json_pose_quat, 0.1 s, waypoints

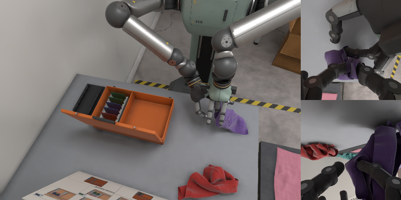R 561 88 95, 58 62 -53, -73 69 1, 20, tips 0 -19 145, 23 99 132, 0 18 146, -23 99 132. L 546 101 157, 0 9 -100, -100 4 1, 0, tips 0 10 143, 23 -87 141, 0 -6 144, -23 -77 145. Base. Camera 1040 26 896, -51 -23 -83, -29 95 -9
{"right": {"position": [0.561, 0.088, 0.095], "rotation": [0.445, -0.344, 0.803, 0.195], "gripper": 0.020, "thumb": [0.000, -0.019, 0.145], "index": [0.023, 0.099, 0.132], "middle": [0.000, 0.018, 0.146], "ring": [-0.023, 0.099, 0.132]}, "left": {"position": [0.546, 0.101, 0.157], "rotation": [0.031, -0.693, 0.719, 0.035], "gripper": 0.000, "thumb": [0.000, 0.010, 0.143], "index": [0.023, -0.087, 0.141], "middle": [0.000, -0.006, 0.144], "ring": [-0.023, -0.077, 0.145]}, "base": [0.000, 0.000, 0.000]}

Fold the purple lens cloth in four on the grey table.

{"right": {"position": [0.565, 0.088, 0.094], "rotation": [0.435, -0.396, 0.777, 0.225], "gripper": 0.019, "thumb": [0.000, -0.021, 0.145], "index": [0.023, 0.101, 0.130], "middle": [0.000, 0.017, 0.147], "ring": [-0.023, 0.102, 0.130]}, "left": {"thumb": [0.000, -0.008, 0.134], "index": [0.023, -0.089, 0.140], "middle": [0.000, 0.018, 0.130]}}
